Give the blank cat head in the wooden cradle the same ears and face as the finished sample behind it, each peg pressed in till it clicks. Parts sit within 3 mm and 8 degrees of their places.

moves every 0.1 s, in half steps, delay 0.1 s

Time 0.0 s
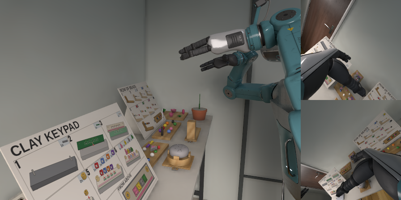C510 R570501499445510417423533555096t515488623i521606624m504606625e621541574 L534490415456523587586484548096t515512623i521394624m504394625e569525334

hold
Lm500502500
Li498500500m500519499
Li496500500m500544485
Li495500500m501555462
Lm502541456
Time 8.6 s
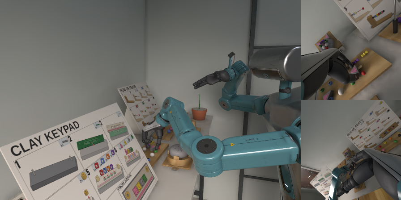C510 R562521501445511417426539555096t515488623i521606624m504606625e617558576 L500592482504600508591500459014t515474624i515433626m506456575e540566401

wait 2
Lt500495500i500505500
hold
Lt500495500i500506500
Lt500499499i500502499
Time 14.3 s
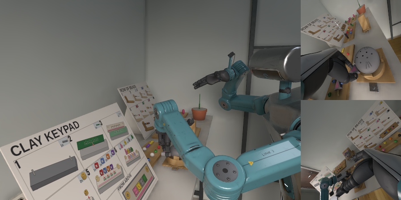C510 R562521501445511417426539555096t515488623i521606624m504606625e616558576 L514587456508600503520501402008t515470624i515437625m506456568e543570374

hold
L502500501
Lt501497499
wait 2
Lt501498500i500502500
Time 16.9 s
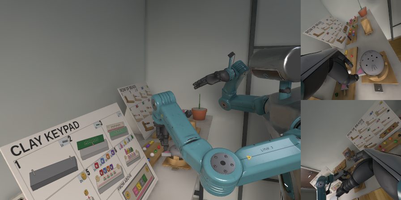C510 R562521501445511417426539555096t515488623i521606624m504606625e616558576 L511578457508600503520501402016t515475624i515431625m506457574e541565377

L493478514
L494486511
hold
hold
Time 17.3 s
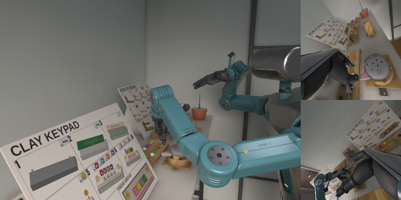C510 R562521501445511417426539555096t515488623i521606624m504606625e616558576 L510574459508600503520501402016t515475624i515431625m506457574e540562380

hold
Lt500502501i500498501
Lt499509502i499489502
Lt499522502i499477501
Lt500529500i500471498
Lt501528497i501476496
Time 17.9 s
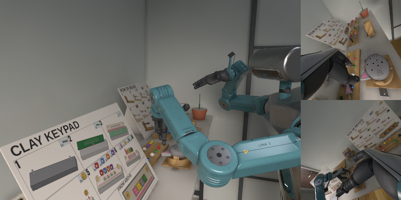C510 R562521501445511417426539555096t515488623i521606624m504606625e616558576 L510574459508600503520501402039t514489626i514414627m506457574e540562380

Li501486497
hold
hold
hold
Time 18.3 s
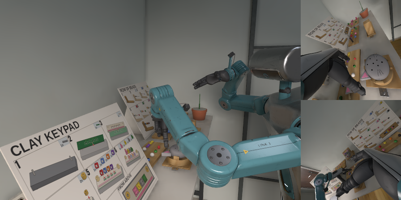C510 R562521501445511417426539555096t515488623i521606624m504606625e616558576 L510574459508600503520501402071t515511623i515394624m506457574e540562380

L495502509497494505500t500491501i500505501
L491508518493486510500t500485501i500510501
L489512528491480513500t500485499i500512501
L486514535489474517500t500489494i500513495
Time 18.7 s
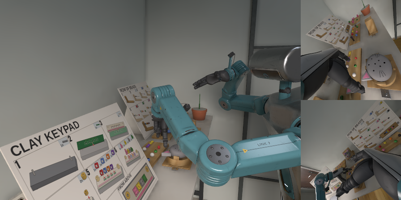C510 R562521501445511417426539555096t515488623i521606624m504606625e616558576 L509576461504600500526499404056t516501624i515403625m506457574e539561383

L484514539487472520500t500489487i500513488
L483516541487472520500t500489484i500513483
L481516540487472520500t501490488i501510488
L481516540487472520500t501488494i501510494
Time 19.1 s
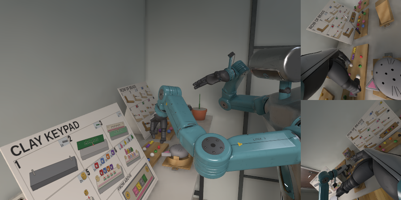C510 R562521501445512417426539555096t515488623i521606624m504606625e616558576 L505579469491599490546495411032t516486610i516421611m506457574e538559391

L481516540487472520500i501510499
L483516541487472520500t501489499i501511499e503480558
L481518540487472520500i502510500
L481516540487472520500i501505500
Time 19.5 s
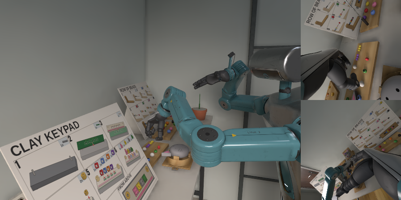C510 R562521501445512417426539555096t515488623i521606624m504606625e616558576 L501582476482596478562494422016t517475607i517432608m506457574e539556400

L481518540487472520500t500496500i500504500
L483516541487472520500t500505500i500502499
L484520539485474519500t500502499i501505498m500500498e527484578
L484520535488478519500t500499500i500501500m500500501e528480571
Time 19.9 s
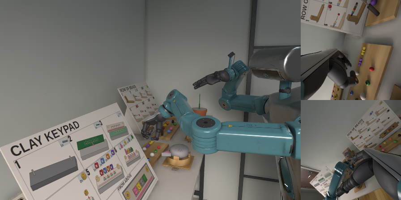C510 R562521501445512417426539555096t515488623i521606624m504606625e616558576 L496586485474589463579497439009t517472607i518438608m506457574e543553420

L489520521493486512500e520488543
L496520507t500496500e508496515
R500500500 L500516500t500499499i500501499m500499500e500498500
L500508500t500498500i500499500e497494496
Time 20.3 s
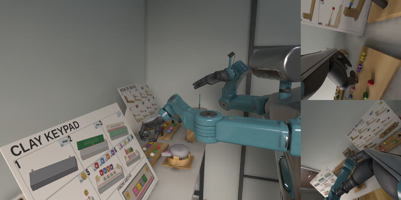C510 R562521501445511417426539555096t515488623i521606624m504606625e617558576 L494590488472585456584500446005t517468606i518439608m506457575e546551425

Lt500499500i500500501
Li500500501
L500500500
hold
hold
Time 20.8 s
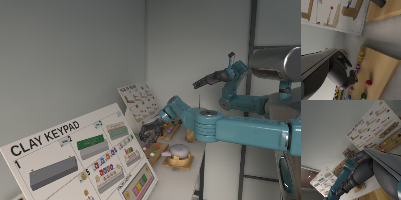C510 R562521501445511417426539555096t515488623i521606624m504606625e617558576 L494591488472585456584500446005t517467606i518439608m506456574e546550425

L502508501
L502514501
L502516501
L502516501
L502516501
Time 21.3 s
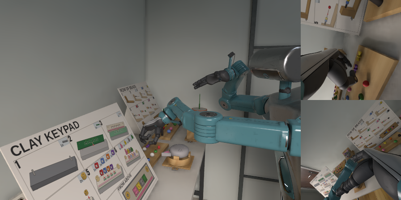C510 R562521501445511417426539555096t515488623i521606624m504606625e617558576 L494593488472585456584500446005t517467606i518439608m506456574e546552425

L500514500
hold
L500502500
hold
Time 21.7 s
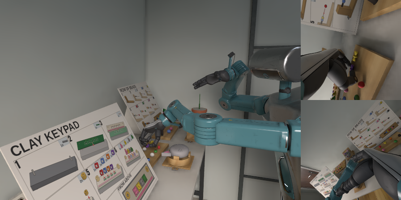C510 R562521501445511417426539555096t515488623i521606624m504606625e617558576 L494595489472585456584500446005t517467606i518439608m506456574e546553425

hold
Lt500496500i500506499
hold
Lt500496500i501505500
Lt500502500i500501500
Lt501500498i501502498m500500499
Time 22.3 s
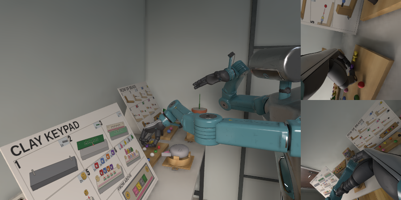C510 R562521501445511417426539555096t515488623i521606624m504606625e617558576 L494595489472585456584500446000t517465607i518443608m506456574e546553425

Lt501498498i501503498m500500497
L500494500
L500484500t500497499i500503499m500500497
L501476498t500497499m500500497
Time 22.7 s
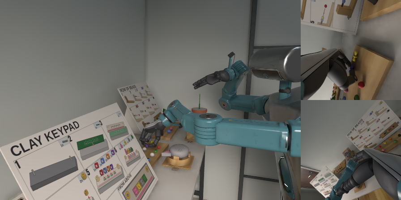C510 R562521501445512417426539555096t515488623i521606624m504606625e617558576 L494595489472585456584500446000t518465606i519444607m506456572e546553425

L502474496m500500497
L506472492m500500497
L515468485500498500500t500496499m500500497
L523460474m500500497
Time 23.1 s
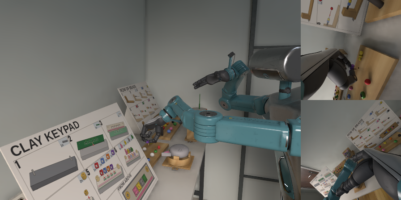C510 R562521501445511417426539555096t515488623i521606624m504606625e617558576 L495590488472585456584500446000t518465606i519444607m506456568e545550424

L530454464500498500500
L540452455498496499500e485470456
L551452446498496499500
L559460436498496499500e485468442
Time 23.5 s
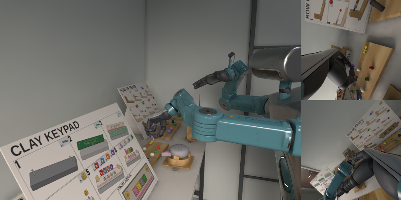C510 R562521501445511417426539554096t515488623i521606624m504606625e617558576 L503579479472585456585501447000t517464606i519444608m506456565e541544413

L560476434500496500500e490456438
L555492439e496446444
L549498447499496497500e502446454
L538504459e504456466
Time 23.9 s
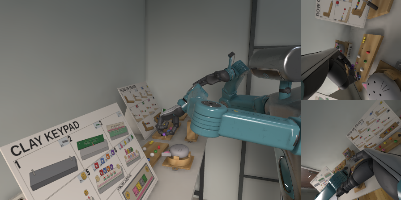C510 R563521501445511417426539554096t515488623i521606624m504606625e617558576 L515575466472585456586501449000t517464606i519444608m506456565e540534401

L527510471e506464476
L517516482e506476489
L508518493e504486497
L503516499e502494501
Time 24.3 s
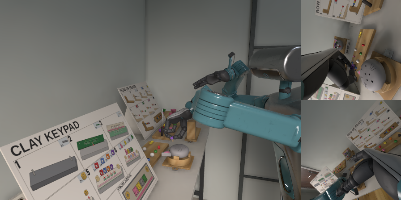C510 R562521501445511417426539555096t515488623i521606624m504606625e617558576 L520577461473585455586500450000t517464606i519444608m506456565e541529398

hold
L500502500
L500500500500498500500
hold
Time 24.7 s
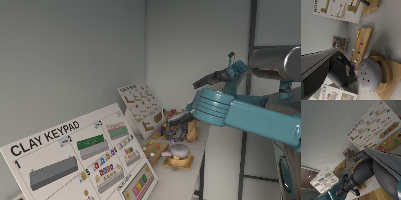C510 R562521501445511417426539555096t515488623i521606624m504606625e617558576 L520579461474585455587500450000t517464606i519444608m506456565e541529398

hold
L500502500507496504500
L501502498515492510500
L501502498519490512500
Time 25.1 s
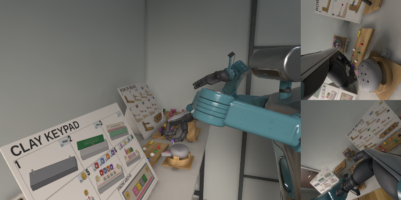C510 R562521501445511417426539555096t515488623i521606624m504606625e617558576 L520579461472587459588506453000t517464606i519444608m506456565e541529398

L503502499518490509500
L502502501511494506500
hold
L500500500500498500500
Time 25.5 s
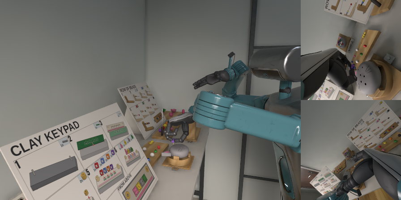C510 R562521501445511417426539555096t515488623i521606624m504606625e617558576 L520579461470589465590514458000t517464606i519444608m506456565e541531397

hold
hold
L500504500
L502506501
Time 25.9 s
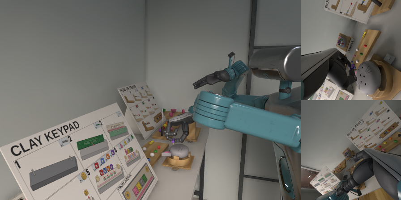C510 R562521501445511417426539555096t515488623i521606624m504606625e617558576 L520579461470589464590513459000t517464606i519444608m506456565e541531397

L502508501
L501506498
L501506498
L500508500
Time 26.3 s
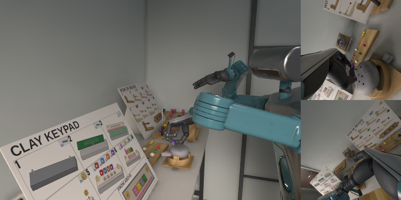C510 R562521501445511417426539555096t515488623i521606624m504606625e617558576 L521581461470589464590513459000t517464606i519444608m506456565e541531397

L499510502
L500510500
hold
hold
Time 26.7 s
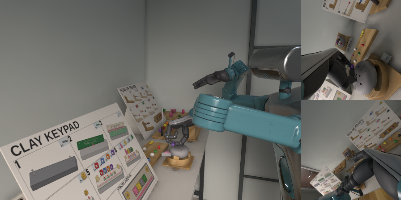C510 R562521501445511417426539555096t515488623i521606624m504606625e617558576 L521583461470589464590513459000t517464606i519444608m506456565e540532397

hold
Lt500499499i500502499
Lt500501500i500501500
Li500499500
Lt500502500i500498500
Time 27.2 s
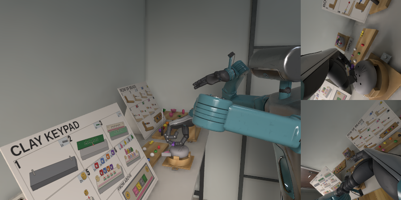C510 R562521501445511417426539555096t515488623i521606624m504606625e617558576 L521583461470589464590513459000t517465606i519444608m506456565e540532397

Lt500502500i500497500
Lt500503500i499497499
Li499496500m500500501
Lm500500505
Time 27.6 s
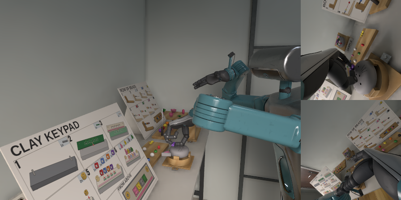C510 R562521501445511417426539555096t515488623i521606624m504606625e617558576 L521583461470589464590513459004t517467606i518441608m506456565e540532397

Li500498500m500500506
Li500499500m500500506
L500498500m500501503
L500496500m500500502
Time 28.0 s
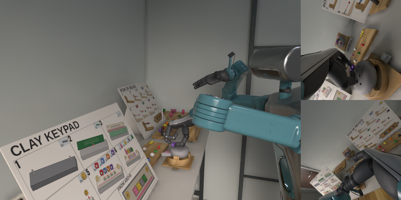C510 R562521501445511417426539555096t515488623i521606624m504606625e617558576 L521582461470589464590513459006t517469606i518438608m506456572e540532397

L500490500m500500502
L500482500
L494478499500504500500
L486478497499508502500
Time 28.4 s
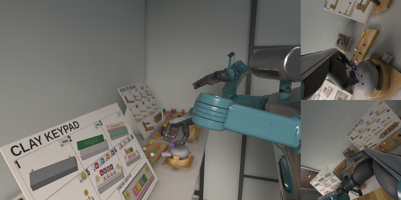C510 R562521501445511417426539555096t515488623i521606624m504606625e617558576 L521580461470589464590513459006t517469606i518437608m506457574e541531397

L471484491497514501500
L453492486496520498500e501492455
L440498482495528497500e500500444
L431498477494532499500e501506437
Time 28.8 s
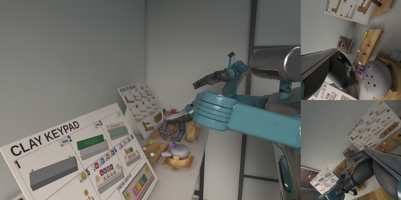C510 R562521501445511417426539555096t515488623i521606624m504606625e617558576 L513577459467588466584512448006t517469606i518437608m506457574e541530388

L426502477492534498500
L426506477492536498500
L428514478494536499500
L428522478494536499500
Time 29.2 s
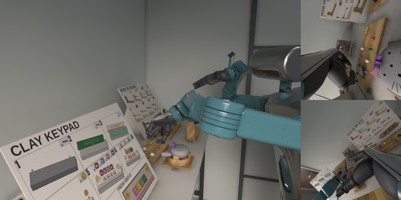C510 R563521501445511417426539555096t515488623i521606624m504606625e617558576 L499577455461587470571508430006t517469606i518437608m506457574e541532379

L433528478494536499500
L436534480494536499500
L444536482494532499500
L454532485494524499500
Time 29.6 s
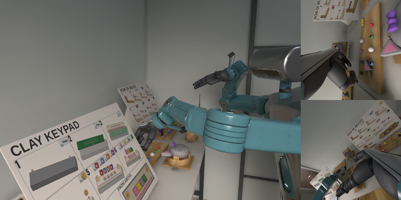C510 R562521501445512417426539555096t515488623i521606624m504606625e617558576 L485583450455586477550503414006t517469606i518437608m506457574e542538372

L471528491496516500500e498512499
L486526497e500506500
L496520500
L502510501
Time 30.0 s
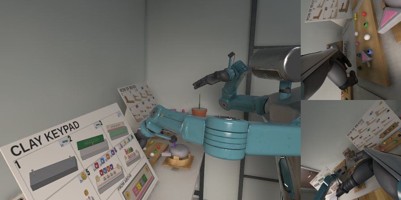C510 R562521501445511417426539555096t515488623i521606624m504606625e617558576 L477590448452586480539500408006t517469606i518437608m506457574e541541371

L502504501
hold
hold
hold
L502510501500502500500
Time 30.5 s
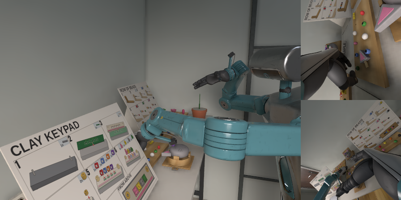C510 R562521501445511417426539555096t515488623i521606624m504606625e617558576 L478591448452586480539500408006t517469606i518437608m506457574e541541372

L504518500
L503522499
L500520500
hold
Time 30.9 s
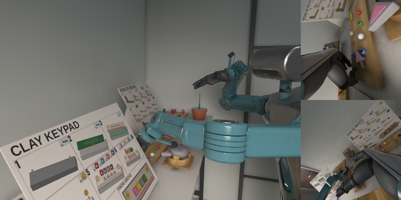C510 R562521501445511417426539555096t515488623i521606624m504606625e617558576 L478595448452586480538500408006t517469606i518437608m506457574e541543371

L500504500
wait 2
Lt500495500i500505500
hold
Li501505500
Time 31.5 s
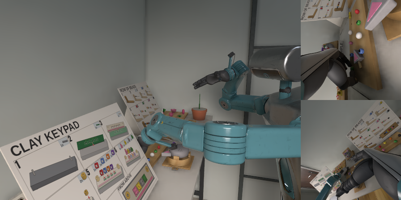C510 R562521501445511417426539555096t515488623i521606624m504606625e617558576 L478595448452586480538500408003t517466606i518440608m506457574e541544371

Lt500502500i500501500
Lt501500498i501502498m500500499
Lt501498498i501503498m500500497
L500494500t501496498
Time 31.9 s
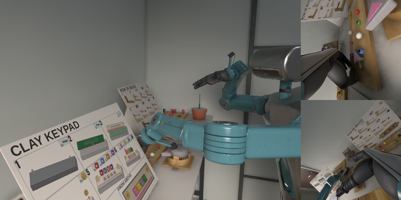C510 R562521501445511417426539555096t515488623i521606624m504606625e617558576 L478595448452586480538500408002t517467606i519441608m506457573e541544371

L500484500i500503499m500500497
L502476501t500497499m500500497
L504472500501502498500m500500497
L514470503500510500500m500500497
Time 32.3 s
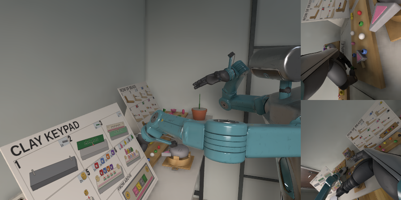C510 R562521501445511417426539555096t515488623i521606624m504606625e617558576 L478592449452586481538500408001t518466606i518442607m507457570e541542371

L528466503500522500500m500500497
L538464504500532500500
L544462507500536500500
L545462508500536500500i500504499m500499498
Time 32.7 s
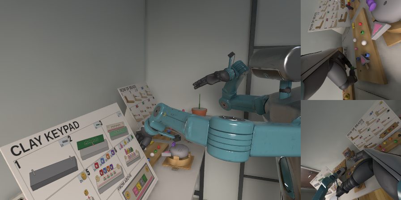C510 R562521501445511417426539555096t515488623i521606624m504606625e617558576 L484584450450586489521500402001t518466606i518442607m507457566e543539366

L548464507501536498500e510486476
L551472507499536497500e510486481
L552476509498536499500e508494484
L553480510500538500500
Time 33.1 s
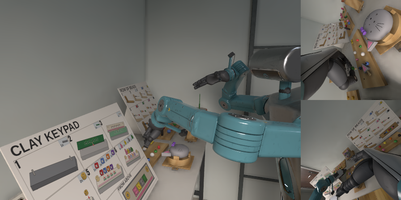C510 R562521501445511417426539555096t515488623i521606624m504606625e617558576 L495577452449586503495500400002t518466606i518442608m507456564e546537361

L556490509500538500500
L556494509500538500500
L558496510501536498500
L558500510499536497500
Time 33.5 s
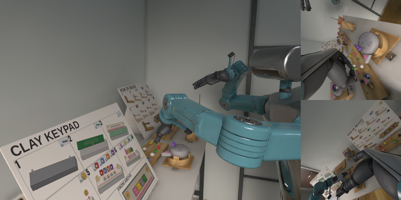C510 R562521501445511417426539555096t515488623i521606624m504606625e617558576 L507575455451585517468500405002t518466606i518442608m507456564e546539359

L558502510498536499500
L552502509500532500500
L541508508500526500500
L525514504500516500500e499506497
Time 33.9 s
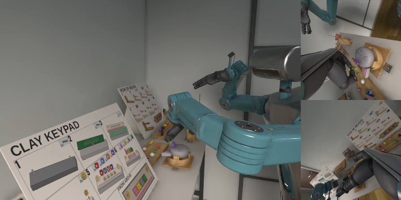C510 R562521501445511417426539555096t515488623i521606624m504606625e617558576 L519575457457586528446500416002t518466606i518442608m507456564e546542358

L512518504501508498500e499506497
L502516501e500504500
L500510500
hold
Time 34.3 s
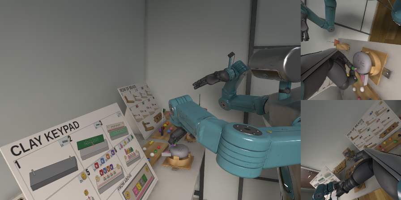C510 R562521501445511417426539555096t515488623i521606624m504606625e617558576 L521578458459586531441501419002t518466606i518442608m507456564e546543358

hold
hold
hold
L503500499505500498500
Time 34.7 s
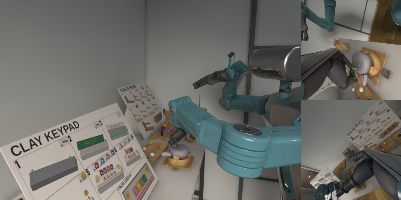C510 R562521501445511417426539555096t515488623i521606624m504606625e617558576 L521579458459586531441501419002t518466606i518442608m507456564e546543358

L503500499508500498500
L503502499506500497500
L502504501
L500506500
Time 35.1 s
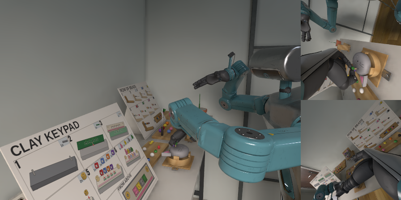C510 R562521501445511417426539555096t515488623i521606624m504606625e617558576 L522579458461585534441505419002t518466606i518442608m507456564e547545357

L500508500
L500508500
L500508500
L500508500
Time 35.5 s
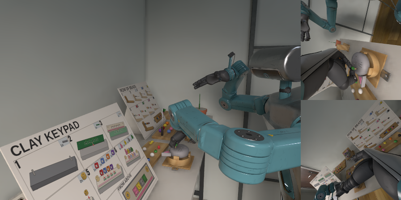C510 R562521501445511417426539555096t515488623i521606624m504606625e617558576 L522581458460585534441505419002t518466606i518442608m507456564e547545357

L500508500
L500506500
hold
hold
